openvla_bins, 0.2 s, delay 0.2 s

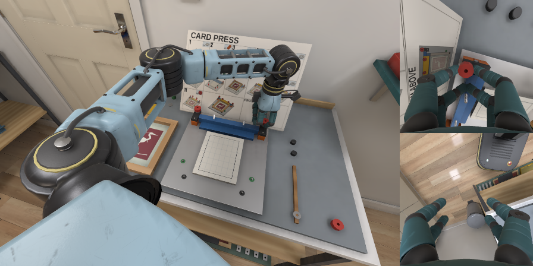R 428 337 214, 0 64 77, -77 -49 41, 70, tips 19 -43 131, 19 43 131, -19 43 131, -19 -43 131. L 213 -41 631, 0 64 77, -3 76 -64, 18, tips 18 16 130, 19 -18 130, -19 -5 127, -19 5 126. Base. Head 47 50. Camera 533, 0 -64 -77

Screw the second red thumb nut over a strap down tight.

128 128 128 128 128 128 160 128 128 128 128 128 128 128 128 128 128 128 128 133 125 131 128 179 190 8 128 128 128 128 128 128 128 128 128 128 128 128 128 128 128 128 128
